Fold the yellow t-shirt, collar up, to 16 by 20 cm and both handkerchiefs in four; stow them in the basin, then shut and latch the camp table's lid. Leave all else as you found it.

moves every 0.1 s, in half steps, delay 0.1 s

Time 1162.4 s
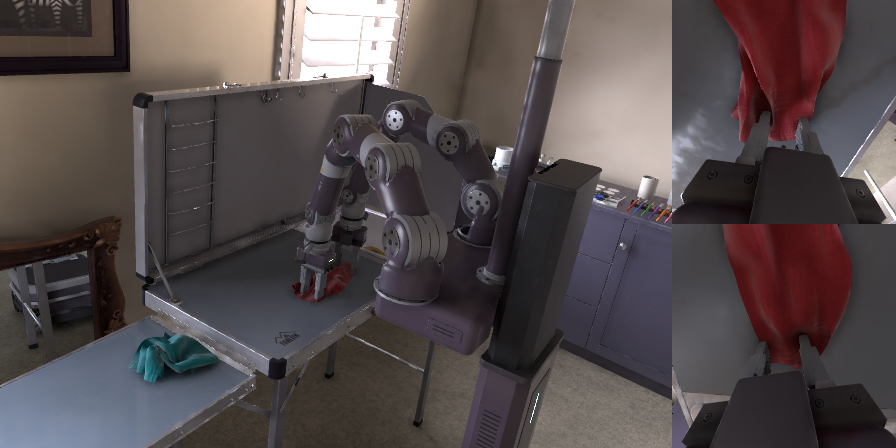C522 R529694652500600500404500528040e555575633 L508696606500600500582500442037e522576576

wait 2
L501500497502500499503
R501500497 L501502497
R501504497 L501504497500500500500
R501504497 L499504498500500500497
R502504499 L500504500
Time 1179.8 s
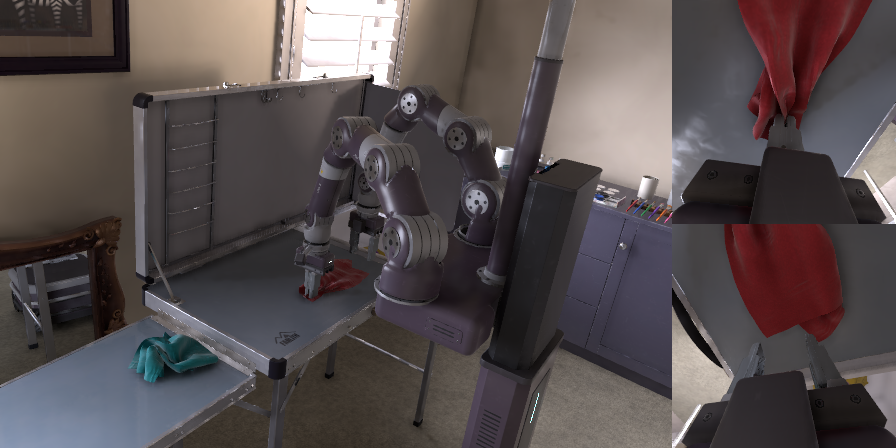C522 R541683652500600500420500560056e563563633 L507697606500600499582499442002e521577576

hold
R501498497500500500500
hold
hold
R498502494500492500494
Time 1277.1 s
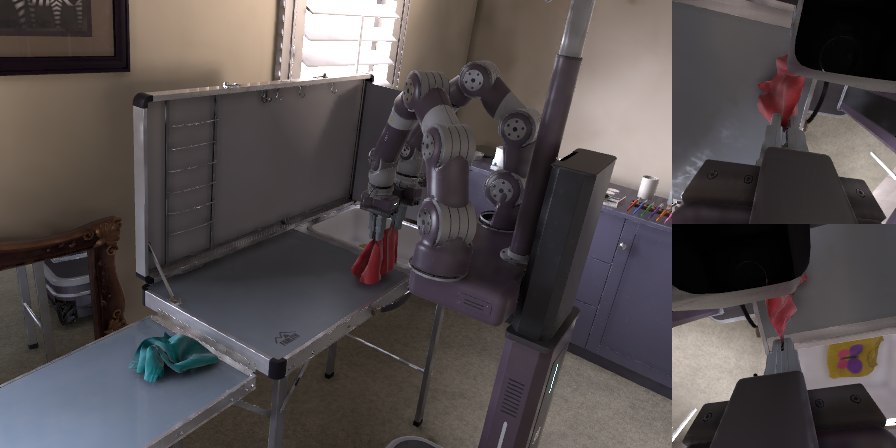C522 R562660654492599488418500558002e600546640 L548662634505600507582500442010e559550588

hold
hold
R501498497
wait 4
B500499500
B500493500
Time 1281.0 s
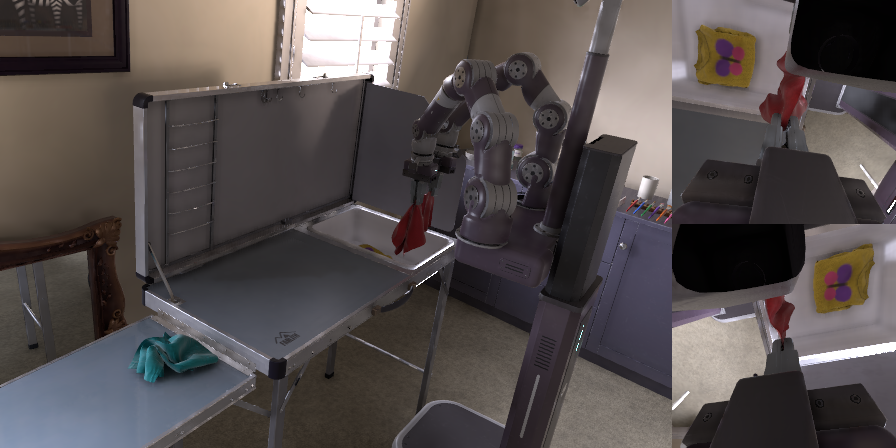C522 R594647705492599489418500558002e640541687 L580649685505600507582500442010e594545633

R463488489 L463488489
R456490482 L455490480
R447490476 L449492475
R441492470 L442492469
R437494465 L437494465
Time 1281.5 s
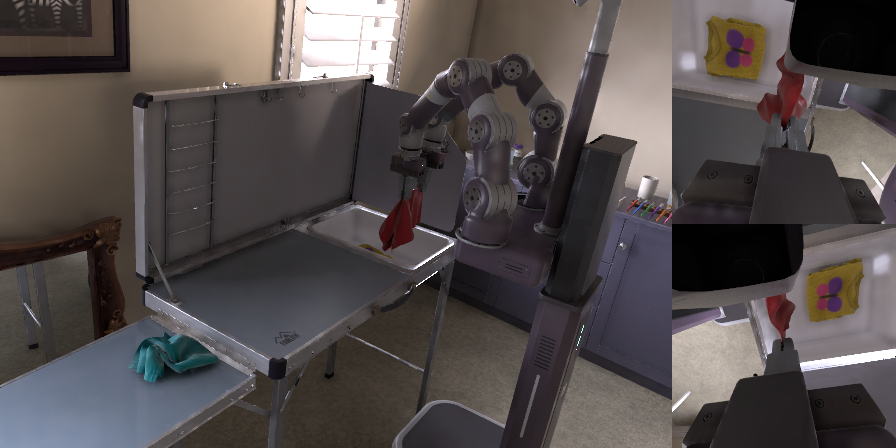C522 R582644701493599489418501558002e633543686 L568647681505600507581500442010e589544630

R430496461 L431494460
R424496457 L427496458
R433498463 L435496462
R451498471 L451498471501500502500
R474498484 L476498483
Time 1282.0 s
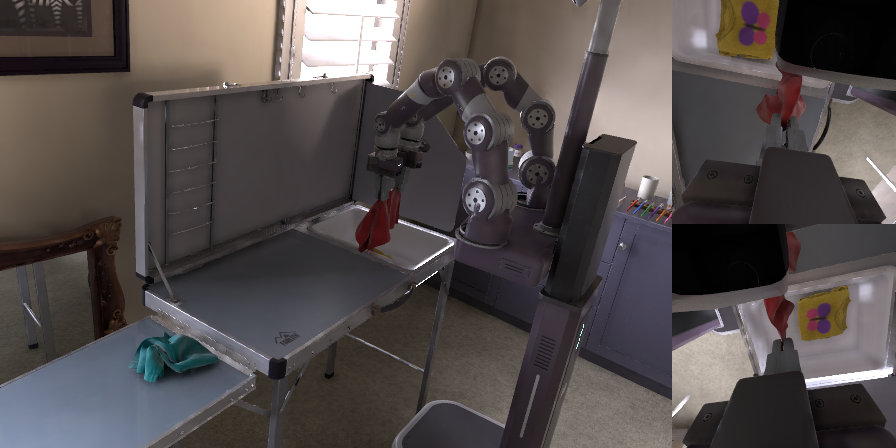C522 R564644691493599489418501558002e622548683 L550646672506600507581500442010e581545626

L495498493
R503500501
R503500501
hold
hold
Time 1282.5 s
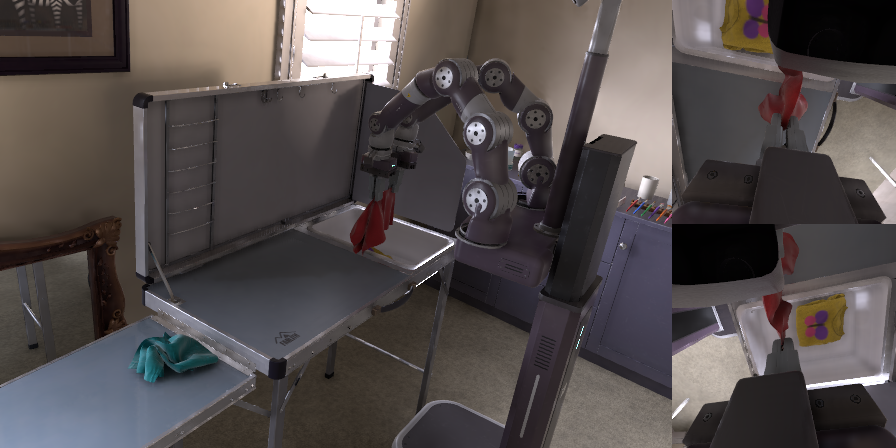C522 R562644690492599488418500558002e621548683 L548646671505600507581500442010e581545625

hold
hold
hold
hold
R502498499 B500506500
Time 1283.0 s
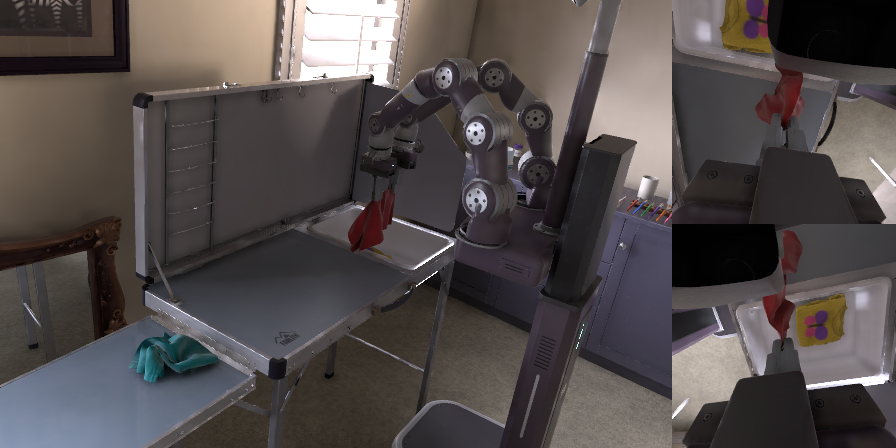C522 R561644690492599488418500558002e621548683 L548646670505600507582500442010e581545625

B500517500
B500529500
B500540500
B499549500
B499557500
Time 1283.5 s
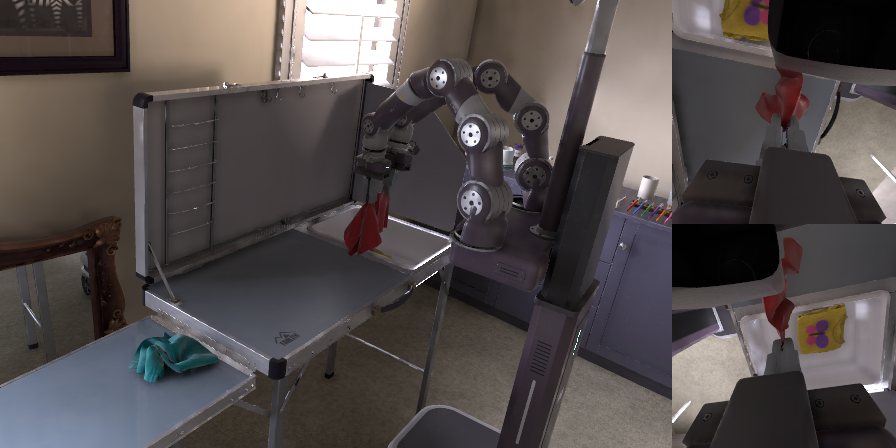C522 R553644679492599488418500558002e611548669 L540646659505600507582500442010e571545611

B500561500
B500564500
B499565500
B499563501
B500558501
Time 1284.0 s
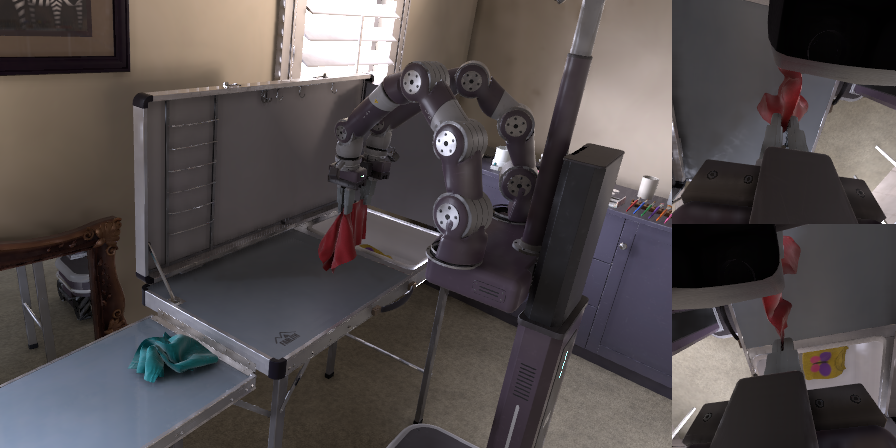C522 R534644650492599488418500558002e592548641 L520646631505600507582500442010e552545583

B500551500
B500543500
B500531500
B500519500
B500508500
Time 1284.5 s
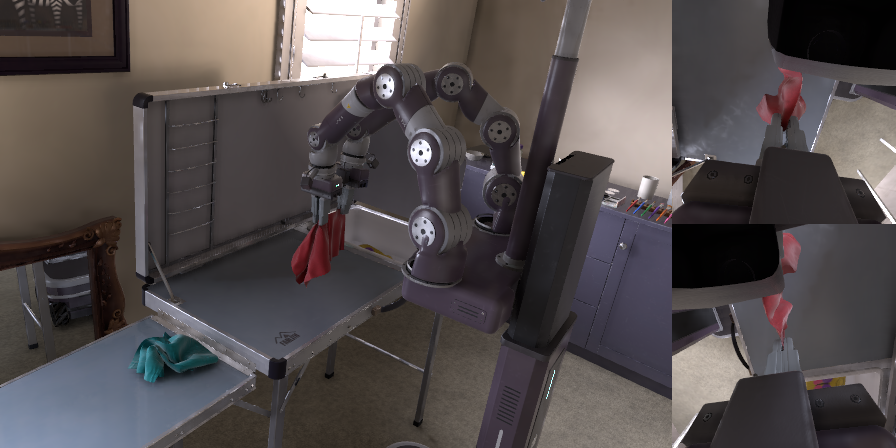C522 R520644631492599489418500558002e580548624 L506646611505600508582500442010e540545566

hold
hold
hold
hold
hold
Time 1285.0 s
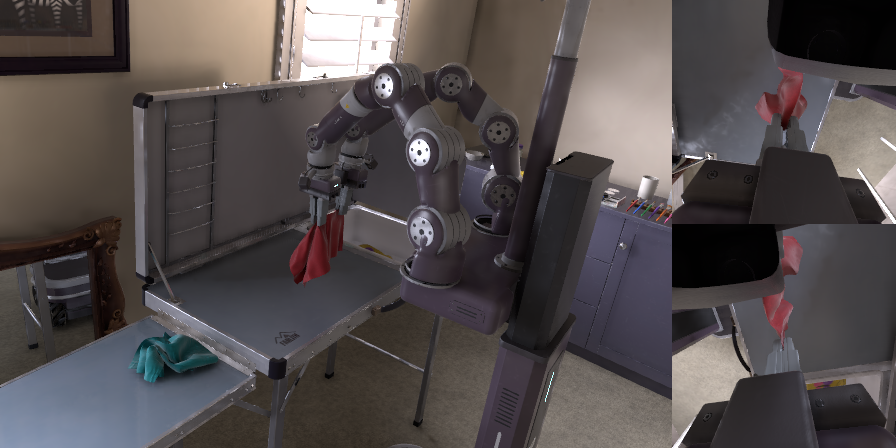C522 R520644631492599488418500558002e580548624 L506646611505600507582500442010e540545566

hold
hold
hold
hold
hold
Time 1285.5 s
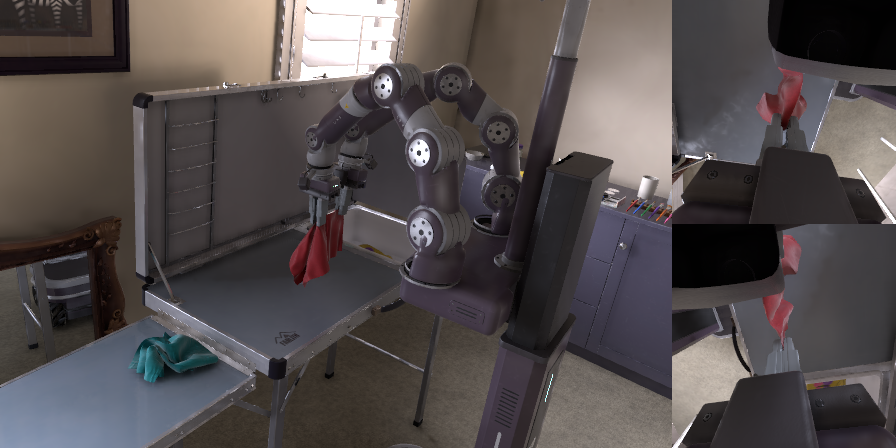C522 R520644630492599488418500558002e580548624 L506646611505600507582500442010e540545566

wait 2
R486498483 L486498483
R468500464 L468498464
R452500451 L453500450
R445502445 L447502444
R449502450 L450502449
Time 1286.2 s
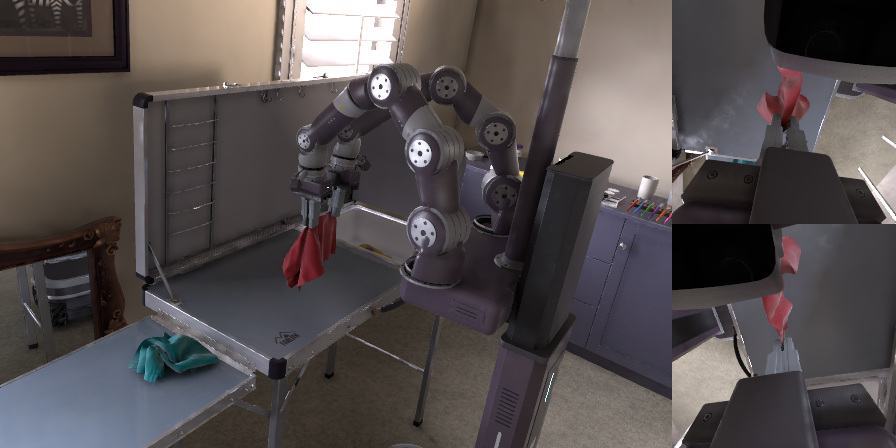C522 R512644623493599489418501558002e573552620 L499646603506600508582500442010e535545562

R457504459 L456502457
R466504468 L465504466
R475506474 L473506475
R482508481 L480508482
R487510487 L487508487
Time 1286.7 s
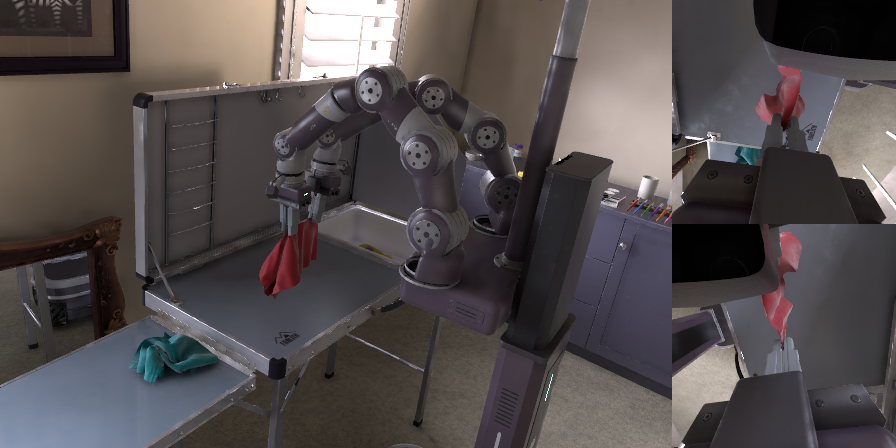C522 R502646613493599489418501557002e566557616 L488648594505600507582500442010e530547559

R494512495 L495512496
R502520503 L502518503
R512530514 L512530514
R520540522 L518540522
R524540527 L521540527
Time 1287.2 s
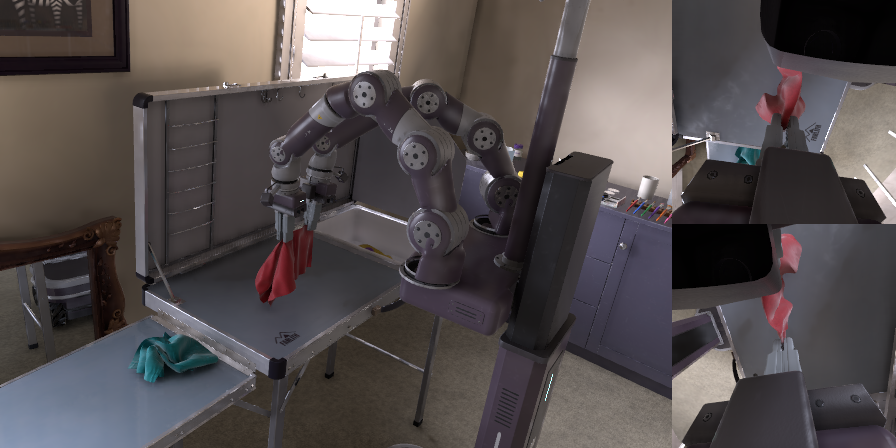C522 R501652614492599488418501558002e564560618 L488654594505600507582500442010e527551562

R522532529501500502500 L522534529
R523530530 L523530530
R525528529 L524530532
R526528531 L524528532
R525528533 L524528532
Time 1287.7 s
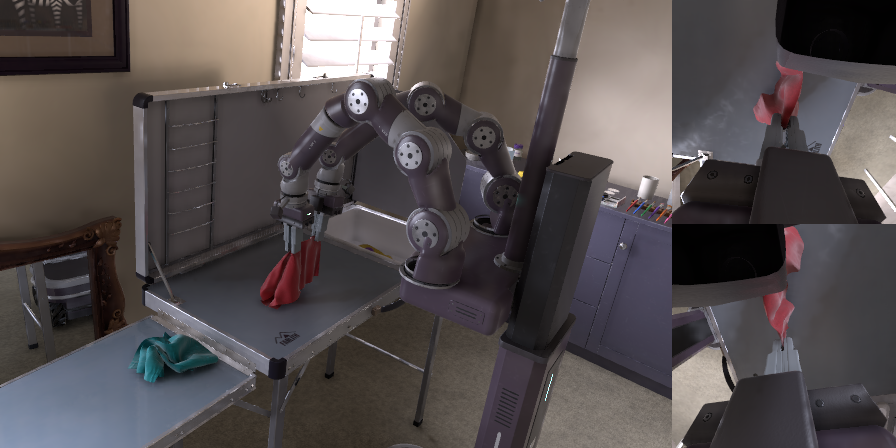C522 R507662622492599488418500558002e565561622 L493664602505600507582500442010e527555569

R525530533 L524528532
R524528532 L523528533
R526528531 L523528533
R526530531 L524528532
R525530529 L524530532
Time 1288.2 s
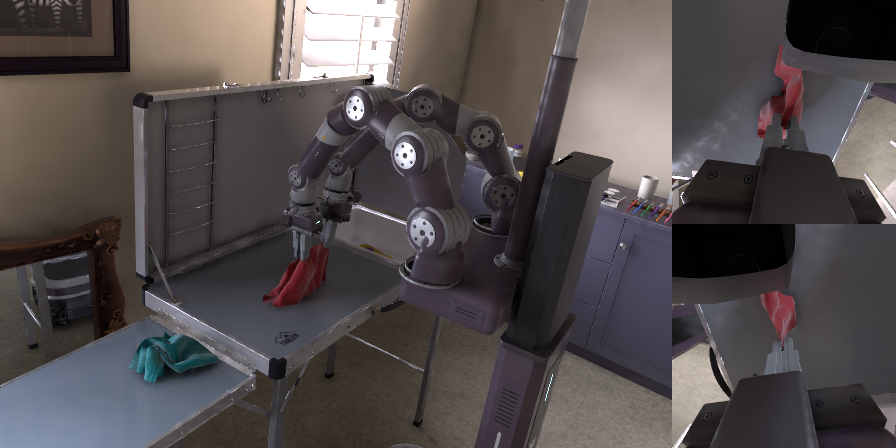C522 R513670631492599488418500558002e565564628 L500672611505600507582500442010e527561576

R523528530 L523530530
R523528530 L522528531
R526530531 L523528530500500500500
R526530531 L523530530
R525528529 L522528531
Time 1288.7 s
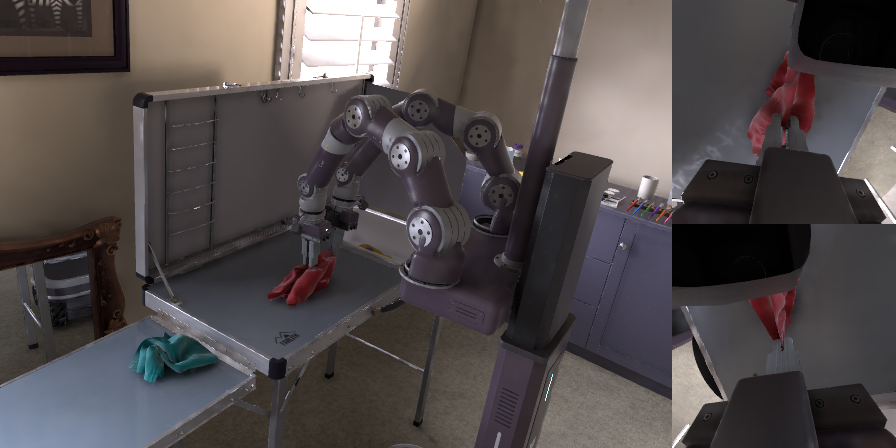C522 R520679640492599488418500558002e565568633 L506681620505600507582500442010e528568584

R519522524 L520522525
R514516517 L514516517
R508508509 L507508507
hold
R502498499 L502498499
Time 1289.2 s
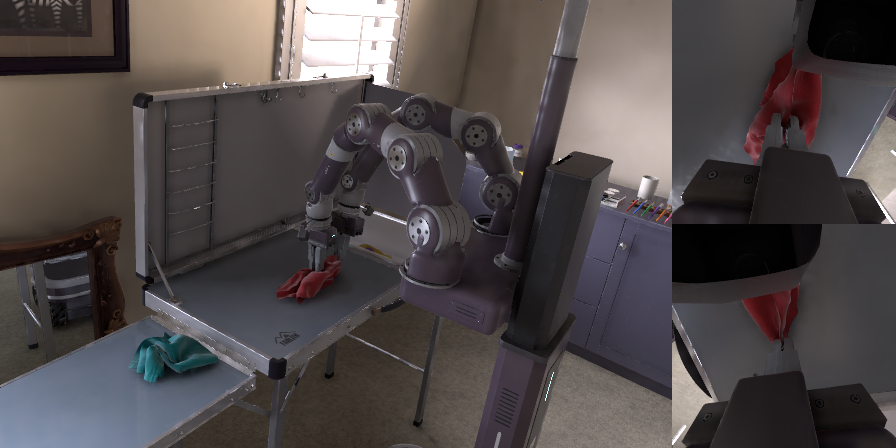C522 R523684645492599489418500558002e565571637 L509686625505600507582500442010e529571588

hold
L502498499500500500514
hold
hold
hold
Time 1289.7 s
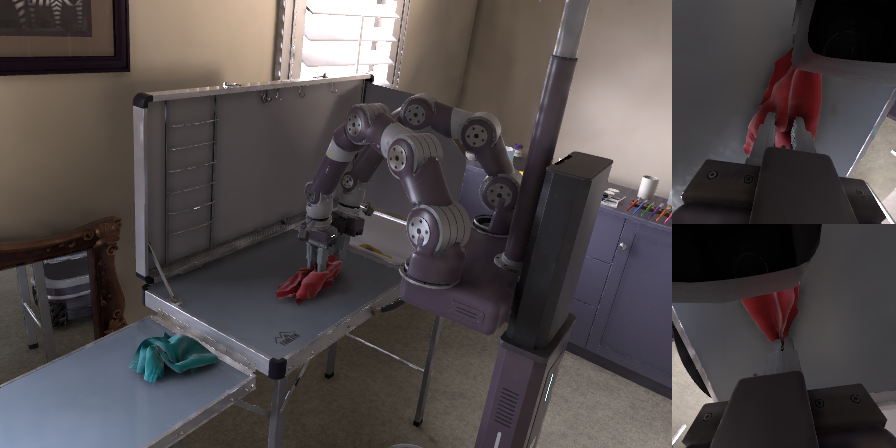C522 R523684645492599489418500558002e565571637 L509686625505600507582500442024e529571588

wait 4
L501478497
L499460496
L496452491
L491454484498500501500
L487468477497500502500
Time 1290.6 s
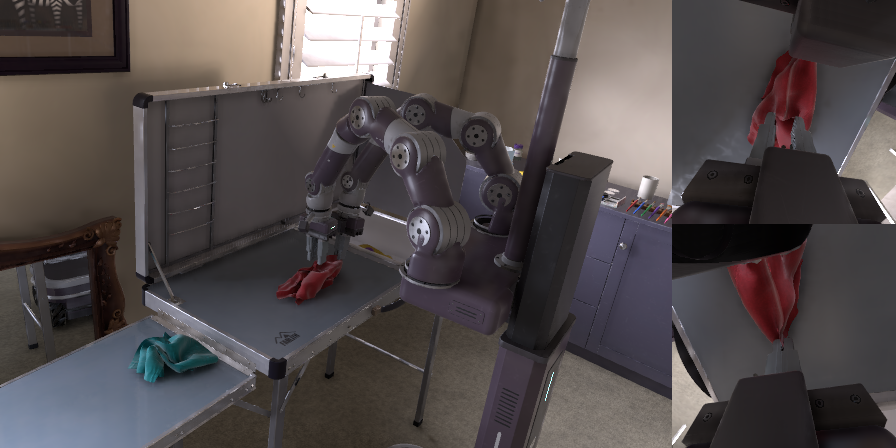C522 R523684645492599489418500558002e565571637 L508677623505600507582500442024e531565584

L482484471495500503500
L474492459495500503500
L468494449495500503500
L464496440495500503500
L459496436493500505500
